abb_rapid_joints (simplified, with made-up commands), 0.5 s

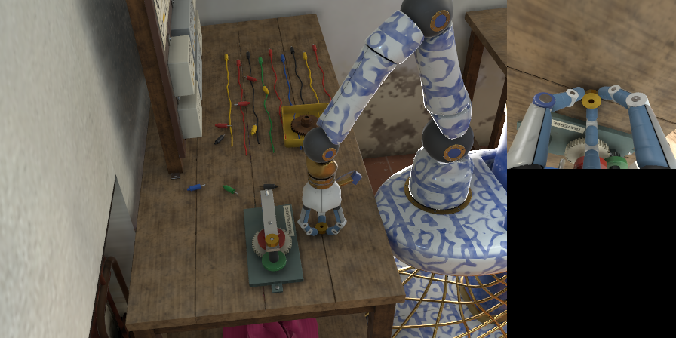R joints 8 9 18 134 -4 37 -62, 367 49 18, -1 0 -100, 25 97 0, 25, tips 0 -20 146, 18 10 146, -18 11 146. Torso joints 399. Base. Camera 605 931 1037, -8 -74 -67, -98 18 -8
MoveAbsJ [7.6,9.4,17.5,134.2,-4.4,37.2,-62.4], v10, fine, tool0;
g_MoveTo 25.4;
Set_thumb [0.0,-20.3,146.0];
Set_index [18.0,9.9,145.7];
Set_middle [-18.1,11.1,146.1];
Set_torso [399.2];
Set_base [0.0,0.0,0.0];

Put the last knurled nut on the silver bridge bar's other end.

MoveAbsJ [11.6,3.4,17.7,123.4,-1.1,53.4,-90.7], v200, fine, tool0;
g_MoveTo 9.9;
Set_thumb [0.0,-10.8,142.0];
Set_index [7.5,4.3,141.2];
Set_middle [-7.5,2.6,140.6];
Set_base [-0.1,0.1,0.0];
